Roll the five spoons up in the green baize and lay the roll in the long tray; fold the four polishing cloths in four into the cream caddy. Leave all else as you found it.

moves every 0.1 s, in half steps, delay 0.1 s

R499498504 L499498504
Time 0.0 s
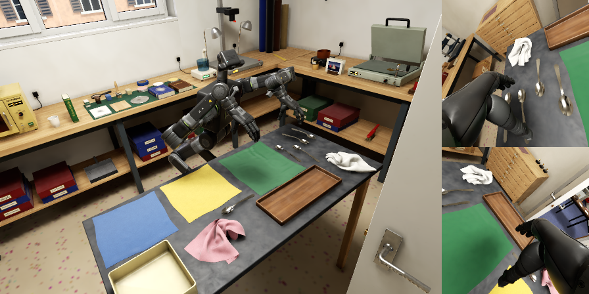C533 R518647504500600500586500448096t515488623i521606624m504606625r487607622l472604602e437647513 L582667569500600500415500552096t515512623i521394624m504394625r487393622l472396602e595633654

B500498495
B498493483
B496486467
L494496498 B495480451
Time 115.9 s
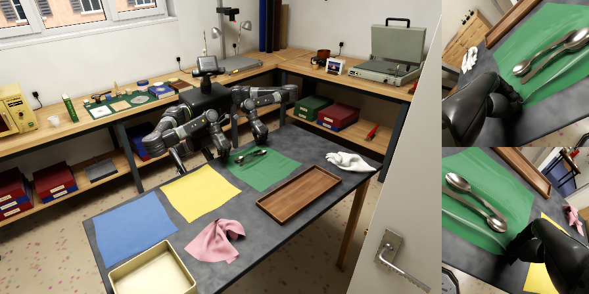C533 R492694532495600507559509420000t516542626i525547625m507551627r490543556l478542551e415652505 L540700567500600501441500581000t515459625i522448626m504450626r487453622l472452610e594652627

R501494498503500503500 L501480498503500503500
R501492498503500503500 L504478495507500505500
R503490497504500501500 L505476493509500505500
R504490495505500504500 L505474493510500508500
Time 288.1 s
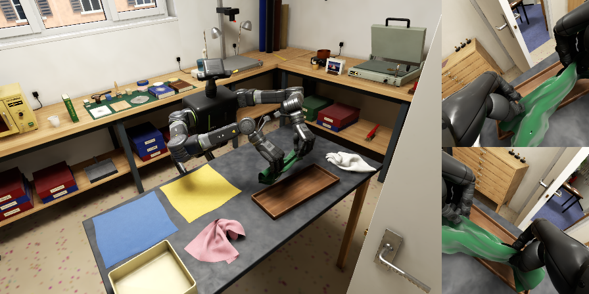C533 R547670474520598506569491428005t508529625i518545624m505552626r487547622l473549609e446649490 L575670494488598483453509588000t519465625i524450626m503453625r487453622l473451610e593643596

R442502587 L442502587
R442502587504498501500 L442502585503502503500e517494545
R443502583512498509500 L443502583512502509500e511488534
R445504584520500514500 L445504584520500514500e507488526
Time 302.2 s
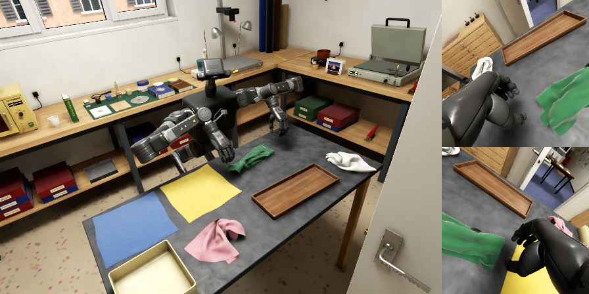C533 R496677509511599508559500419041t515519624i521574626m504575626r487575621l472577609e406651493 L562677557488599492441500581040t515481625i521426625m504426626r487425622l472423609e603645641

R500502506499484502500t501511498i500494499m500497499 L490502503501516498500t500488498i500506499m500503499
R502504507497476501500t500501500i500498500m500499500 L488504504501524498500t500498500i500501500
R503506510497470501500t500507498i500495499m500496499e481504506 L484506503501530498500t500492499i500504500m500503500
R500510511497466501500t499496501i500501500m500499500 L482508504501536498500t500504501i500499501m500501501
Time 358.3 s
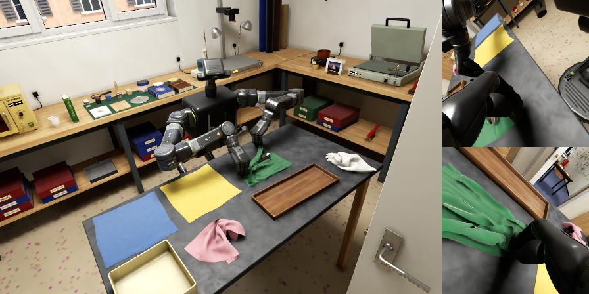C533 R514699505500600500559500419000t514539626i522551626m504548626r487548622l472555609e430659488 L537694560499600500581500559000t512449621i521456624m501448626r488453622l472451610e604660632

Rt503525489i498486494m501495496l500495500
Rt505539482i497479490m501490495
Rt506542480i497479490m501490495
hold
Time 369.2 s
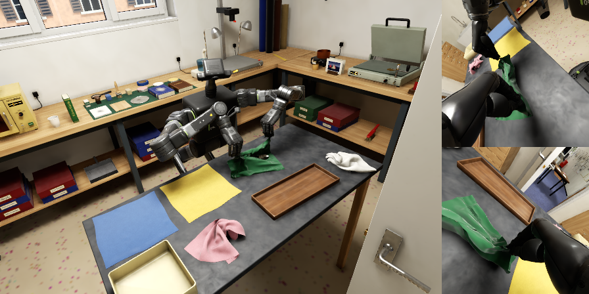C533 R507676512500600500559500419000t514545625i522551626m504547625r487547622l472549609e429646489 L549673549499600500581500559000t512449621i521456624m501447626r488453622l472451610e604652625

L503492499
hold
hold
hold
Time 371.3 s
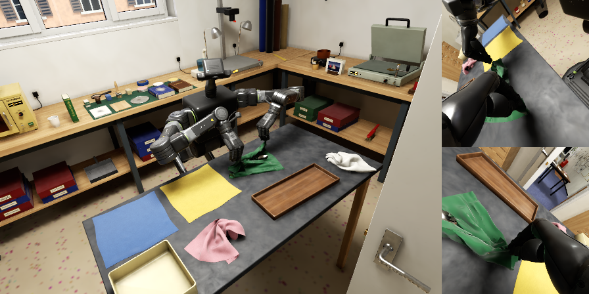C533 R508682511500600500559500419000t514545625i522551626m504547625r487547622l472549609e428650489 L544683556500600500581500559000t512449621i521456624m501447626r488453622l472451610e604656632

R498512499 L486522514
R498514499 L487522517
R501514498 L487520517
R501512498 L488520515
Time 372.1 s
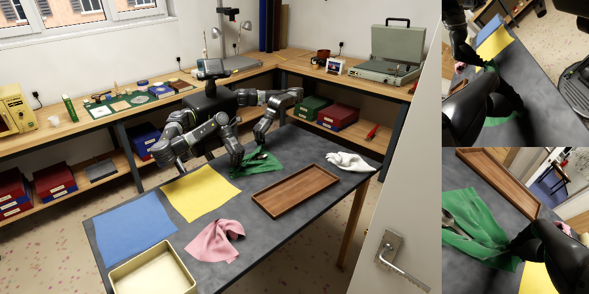C533 R508689510500600500559500419000t514545625i522551626m504547625r487547622l472549609e427654488 L540693562500600500581500559000t512449621i521456624m501447626r488453622l472451610e604660636

R501512498 L493520506e500502506
R501508498 L493516506
R500506500 L494510504
L497508503
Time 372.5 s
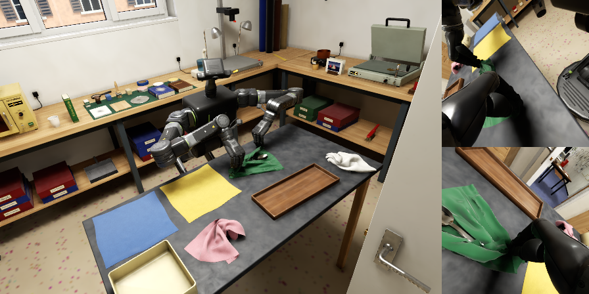C533 R509691509500600500559500419000t514545625i522551626m504547625r487547622l472549609e427655488 L539697563500600500581500559000t512449621i521456623m501447626r488453622l472451610e604661637

hold
L499500502
R497498501
hold
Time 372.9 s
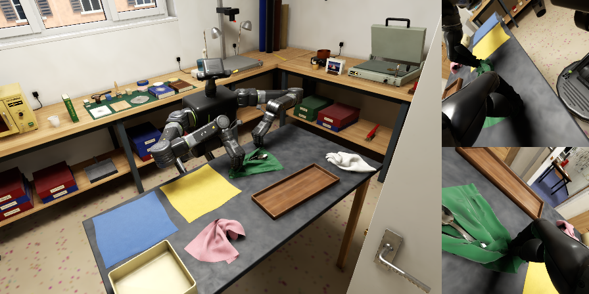C533 R509692509500600500559500419000t514545625i522551626m504547625r487547622l472549609e427655488 L539698563500600500581500559000t512449621i521456623m501447626r488453622l472451610e604661637

hold
hold
hold
R498500499
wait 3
Lt507479488i498513493m503510494r500499500l500499500
Lt505495497i499500499m503502497r499492500l498492501
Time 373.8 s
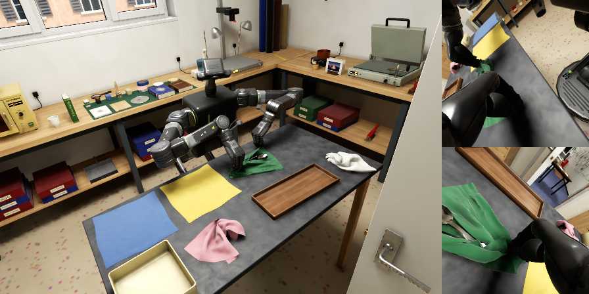C533 R509692509500600500559500419000t514545625i522551626m504547625r487547622l472549609e427655488 L538698563499600500581500559000t512449621i521456624m501447626r488453622l472451610e604661637

Lt504514502i501484503m502493499r500488500l499487500
Lt503521503i501482502m501489499r500485500l500484500
Lt504525504i501485502m502489499r500489500l501490499
Lt503519503i499490500r500493500l501494499
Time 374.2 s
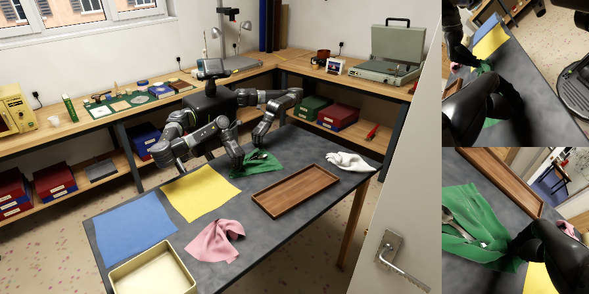C533 R509692509500600500559500419000t514545625i522551626m504547625r487547622l472549609e427655488 L539698563499600500581500559000t512456621i522446625m503441625r487442622l471439610e604661637

Lt501506501m501498500
Lt500499500
Li500499500
Lm500501500
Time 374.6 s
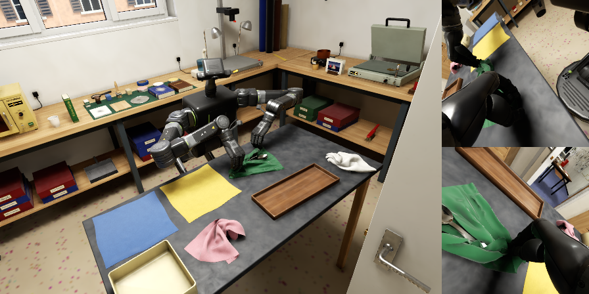C533 R509692509500600500559500419000t514545625i522551626m504547625r487547622l472549609e427655488 L539698563499600500581500559021t516471624i521436625m504435625r487435622l472433609e604661637

L497496501
L497494501
L499490502
L499486502
L501480503500498500500
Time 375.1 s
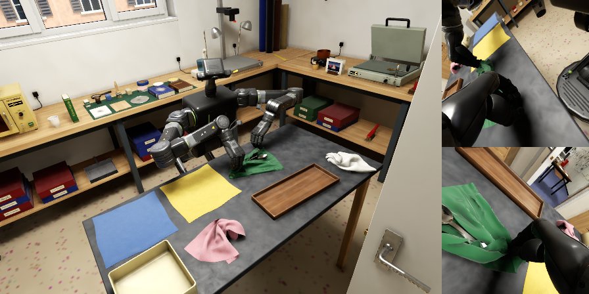C533 R509692509500600500559500419000t514545625i522551626m504547625r487547622l472549609e427655488 L538697563499600500581500559020t516471624i521436625m504436625r487435622l472433609e604661637

L504478501500496500500
L508476501500492500500
L510478502500486500500
L516480502500478500500
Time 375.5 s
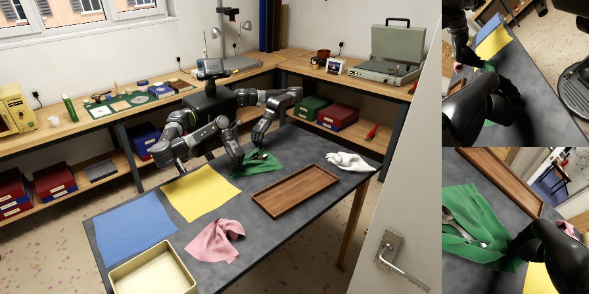C533 R509692509500600500559500419000t514545625i522551626m504547625r487547622l472549609e427655488 L539693563499600500579500561020t516471624i521436625m504436625r487435622l472433609e604659638

L521482501501470498500
L523482500500466500500
L525482501500464500500
L526482499500464500500
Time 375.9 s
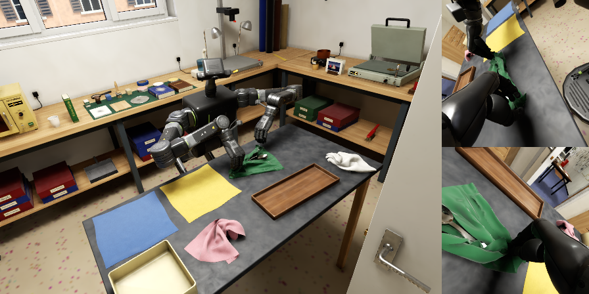C533 R509692509500600500559500419000t514545625i522551626m504547625r487547622l472549609e427655488 L543690563499600501566500575020t516471624i521436625m504436625r487435622l472433609e604657642

L526482499501464498500
L523482500501464498500
L525482501500464500500
L525482501500464500500
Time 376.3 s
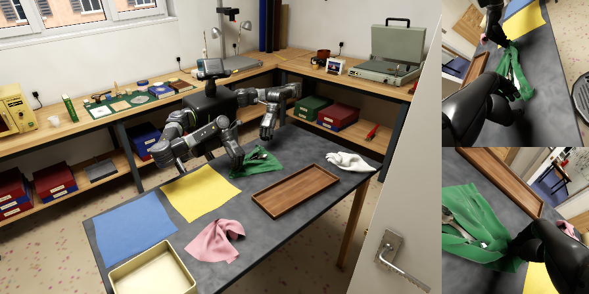C533 R509692509500600500559500419000t514545625i522551626m504547625r487547622l472549609e427655488 L549687563500600501546500589020t516471624i521436625m504436625r487435622l472433609e604655647

L525482501500466500500
L524484498501464498500e499484508
L523486496501464498500
L519490494501464498500
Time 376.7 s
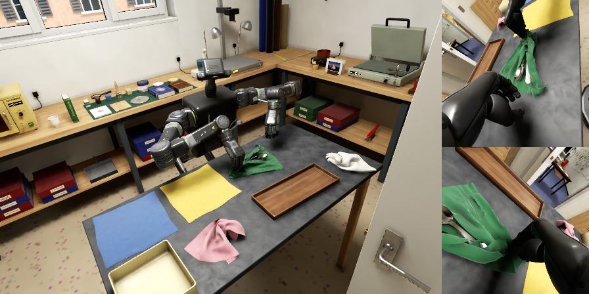C533 R509692509500600500559500419000t514545625i522551626m504547625r487547622l472549609e427655488 L555683563499600501520500598020t516471624i521436625m504436625r487435622l472433609e603652649

L517492494500466500500
L516494491500466500500
L517494489498464499500
L517496489499464497500
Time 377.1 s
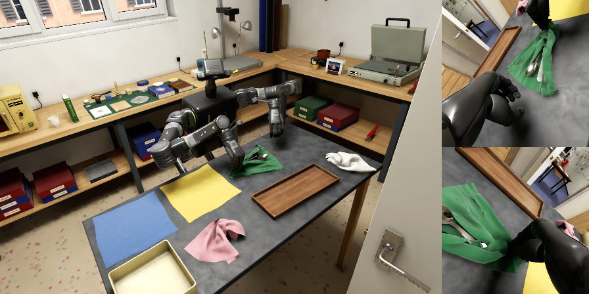C533 R509692509500600500559500419000t514545625i522551626m504547625r487547622l472549609e427655488 L558682561499600501499499600020t516471624i521436625m504436625r487435622l472433609e603652648

L516496491501464498500
L516496491501464498500
L517496489500464500500
L517496489500464500500
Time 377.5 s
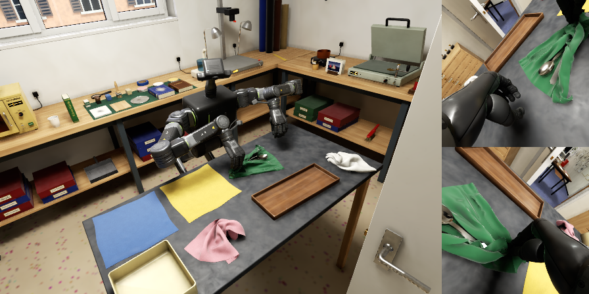C533 R509692509500600500559500419000t514545625i522551626m504547625r487547622l472549609e427655488 L562682559500600500475500597020t516471624i521436625m504436625r487435622l472433609e604650644

L516496491500464500500
L514496490501466498500e502484473
L512496492501470498500
L511496493501476498500
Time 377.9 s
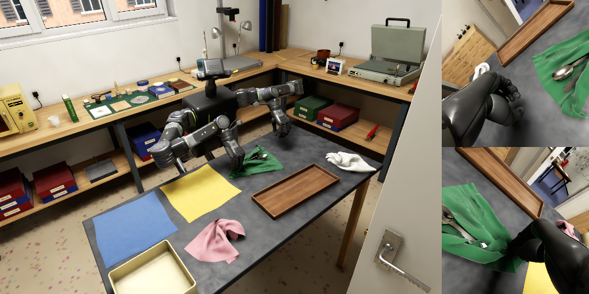C533 R509692509500600500559500419000t514545625i522551626m504547625r487547622l472549609e427655488 L565682557499600500452499588020t516471624i521436625m504436625r487435622l472433609e604648639

L506498496500484500500
L503498499500492500500
L500498500500496500500
hold
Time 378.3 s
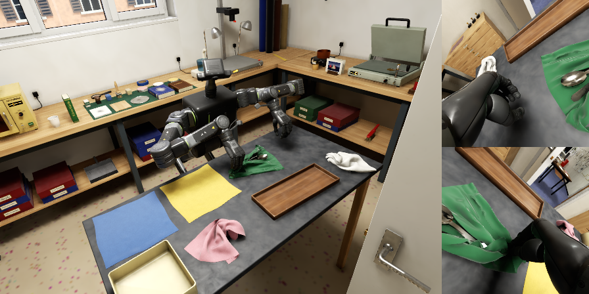C533 R509692509500600500559500419000t514545625i522551626m504547625r487547622l472549609e427655488 L567681556499600500441499581020t516471624i521436625m504436625r487435622l472433609e604647635

hold
L491500495500502500500t499498500i500502500m500502500r500503500l500502500
L483502487500504500500t499496500i500504500m500505500r500505500l500505500
L469506475500508500500r500505500
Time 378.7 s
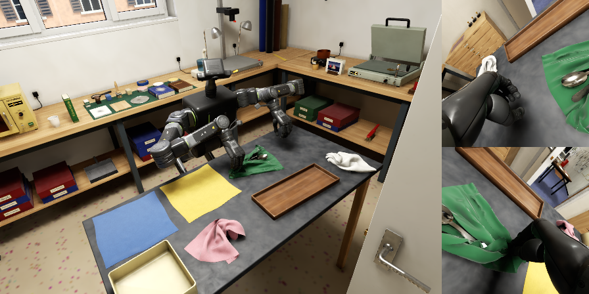C533 R509692509500600500559500419000t514545625i522551626m504547625r487547622l472549609e427655488 L566682555499600500441499581018t515470624i521437625m504437625r487437622l472434609e604647633

L455508466500510500500t500496500i500504500m500505500r500505500l500505500
L442512455500512500500t500496500i500504500m500505500r500505500l500504500
L434514447500514500500i500504500m500505500r500505500l500504500
L433514445500514500500t500496500i500504500m500505500r500505500l500504500e481496414
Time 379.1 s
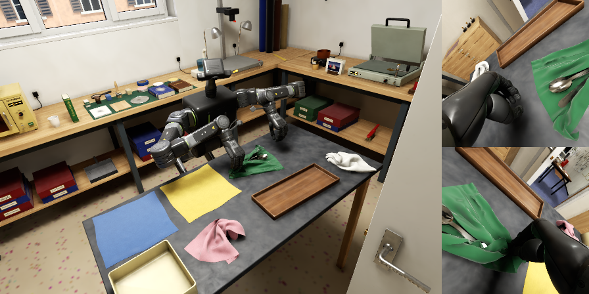C533 R509692509500600500559500419000t514545625i522551626m504547625r487547622l472549609e427655488 L559683549499600501446499584009t515466624i521441625m504442625r487442622l472440609e603647624

L433514445498514499500t500496500i500504500m500505500r500505500l500504500e477492419
L441514452498512499500t500496500i500504500m500504500l500504500
L448516461498510499500t500496500i500505500m500503500l500504500
L461518473500506500500t500496500
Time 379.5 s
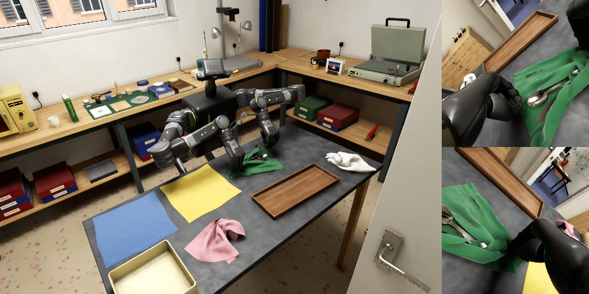C533 R509692509500600500559500419000t514545625i522551626m504547625r487547622l472549609e427655488 L546687538500600501454499589000t515461624i521446625m504448625r487448622l472445609e598646608

L473520481500504500500t500499500i500501500
L483518489t501494498i500504498m500502499
L489516496t501492497i500505498
L492510499
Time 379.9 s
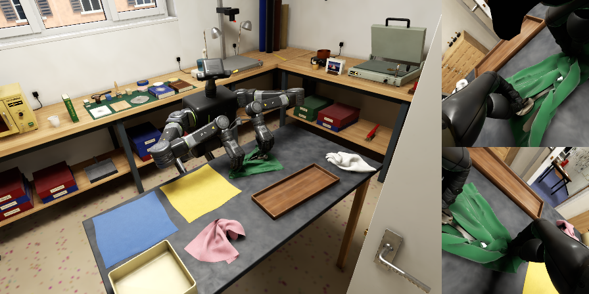C533 R509692509500600500559500419000t514545625i522551626m504547625r487547622l472549609e427655488 L540691533500600501457499590000t515459624i521448625m504450625r487449622l472447609e595647600

L496506500t500497499i500503499m500501500
L498502499
hold
L499498502
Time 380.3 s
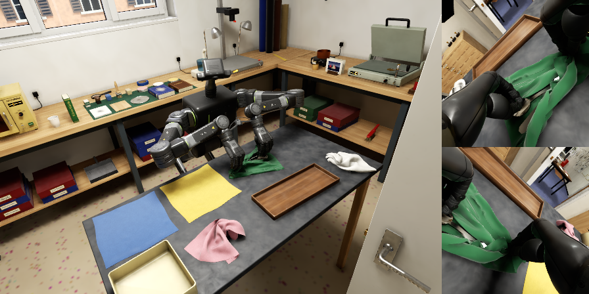C533 R509692509500600500559500419000t514545625i522551626m504547625r487547622l472549609e427655488 L539693533500600501457499590000t515458624i522449625m504450625r487449622l472447609e595649599

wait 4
L499500502
L499502502
L499504502
L499506502
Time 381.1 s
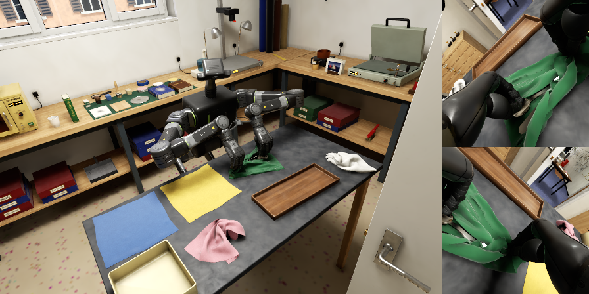C533 R509692509500600500559500419000t514545625i522551626m504547625r487547622l472549609e427655488 L539693533500600501457499590000t515458624i522449625m504450625r487449622l472447609e595649599

L499506502
L499506502
L499504502
L499506502
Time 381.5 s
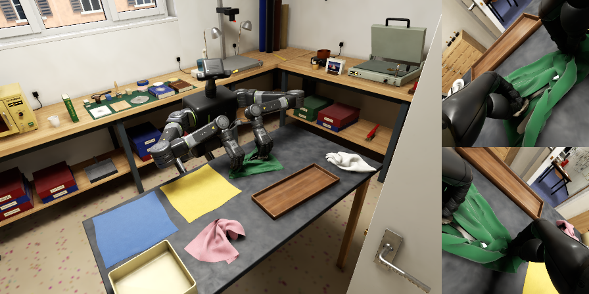C533 R509692509500600500559500419000t514545625i522551626m504547625r487547622l472549609e427655488 L539694533500600501457499590000t515458624i522449625m504450625r487449622l472447609e595650599

L499506502
L499506502
L499504502
L499506502
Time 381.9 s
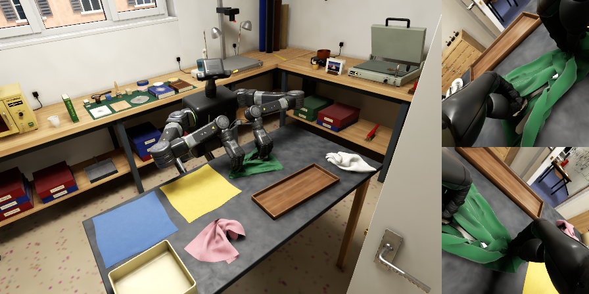C533 R509692509500600500559500419000t514545625i522551626m504547625r487547622l472549609e427655488 L539696533500600501457499590000t515458624i522449625m504450625r487449622l472447609e595651599

L499506502
L499504502
L499502502
L499502502t501496499
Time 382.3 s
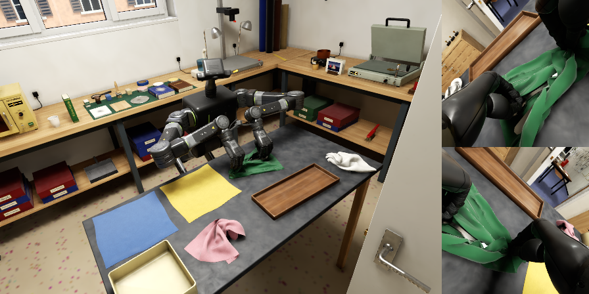C533 R509692509500600500559500419000t514545625i522551626m504547625r487547622l472549609e427655488 L539697533500600501457499590000t515458624i522449625m504450625r487449622l472447609e595651599

L499498502
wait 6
Li499503499
hold
Lt501495498
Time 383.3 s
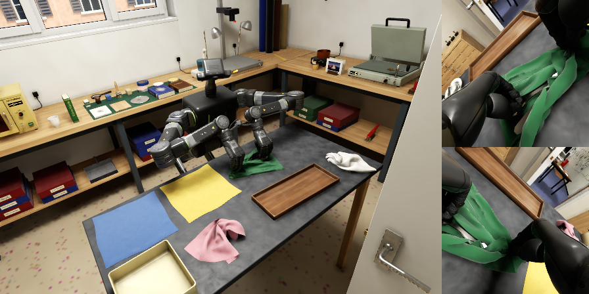C533 R509692509500600500559500419000t514545625i522551626m504547625r487547622l472549609e427655488 L539697533500600501457499590000t515458624i521449625m504450625r487449622l472447609e595651599

Lm500501499
hold
Lt501495499
hold
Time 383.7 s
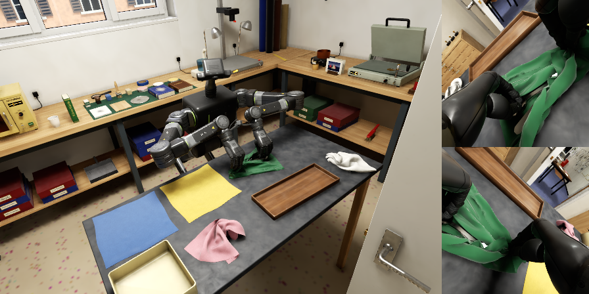C533 R509692509500600500559500419000t514545625i522551626m504547625r487547622l472549609e427655488 L539697533500600501457499590000t515458624i521449625m504450625r487449622l472447609e595651599

Lt501494499i500504499
Lt501494498
hold
Lt501494498
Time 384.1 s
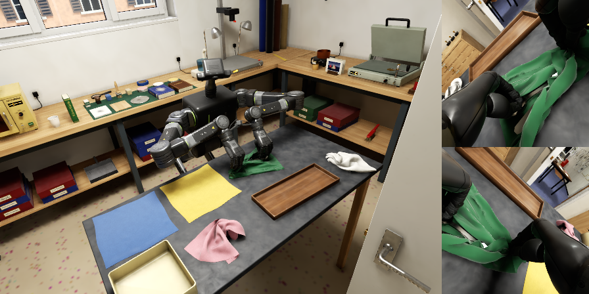C533 R509692509500600500559500419000t514545625i522551626m504547625r487547622l472549609e427655488 L539697533500600501457499590000t515458624i521449626m504450625r487449622l472447609e595651599

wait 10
Lt501497499i499502499
hold
Lt501496499i499503499
Lt501493498i500504499
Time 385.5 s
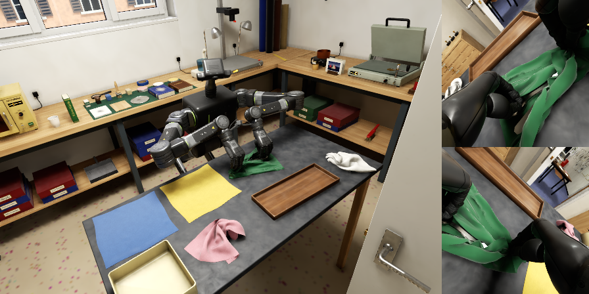C533 R509692509500600500559500419000t514545625i522551626m504547625r487547622l472549609e427655488 L539697533500600501457499590000t515458624i521449625m504450625r487449622l472447609e595651599

hold
hold
Lt501494498
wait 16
Lt501497499i499502499
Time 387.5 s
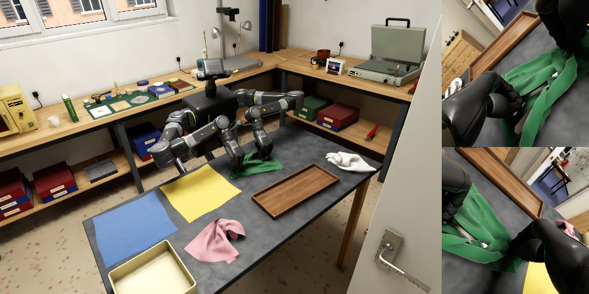C533 R509692509500600500559500419000t514545625i522551626m504547625r487547622l472549609e427655488 L539697533500600501457499590000t515458624i521449626m504450625r487449622l472447609e595651599

hold
Lt501495499i499503499
Lt501493497i500504498
hold
Lt501494498
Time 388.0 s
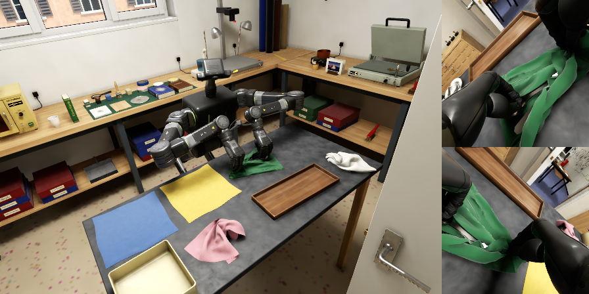C533 R508692509500600500559500419000t514545625i522551626m504547625r487547622l472549609e427655488 L539697533500600501457499590000t514458624i521449626m504450625r487449622l472447609e595651599

Lt501494498
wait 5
Lt501497499i499503499
hold
hold
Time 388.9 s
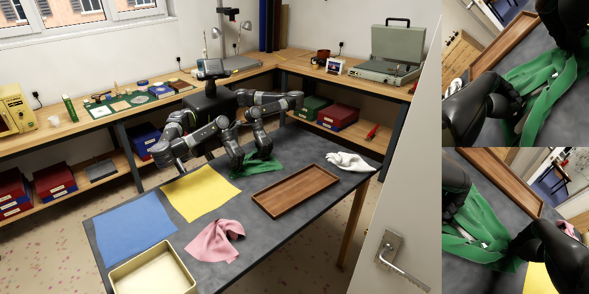C533 R509692509500600500559500419000t514545625i522551626m504547625r487547622l472549609e427655488 L539697533500600501457499590000t514458624i521449625m504450625r487449622l472447609e595651599

Lt501495499i500504499
Lt501496499i500503499
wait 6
L501500503
hold
L499500502
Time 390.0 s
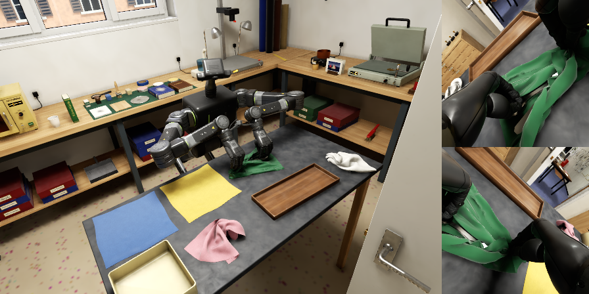C533 R509692509500600500559500419000t514545625i522551626m504547625r487547622l472549609e427655488 L539697533500600501457499590000t514458624i521449625m504450625r487449622l472447609e595651599

L499500502
hold
L499502502
hold
Lt501495498i500503499
Lt501494498i500504499
Lt501493498
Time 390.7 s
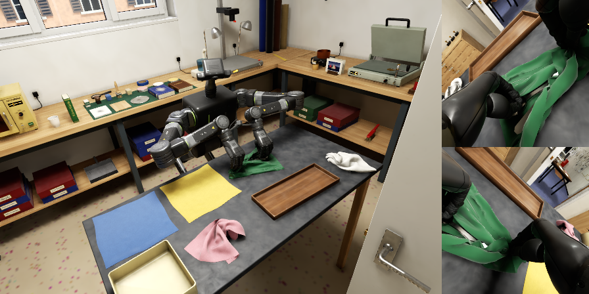C533 R509692509500600500559500419000t514545625i522551626m504547625r487547622l472549609e427655488 L539697533500600500457500590000t514458624i521449625m504450625r487449622l472447609e595652599

hold
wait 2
L499500502
L503500503
L508500507
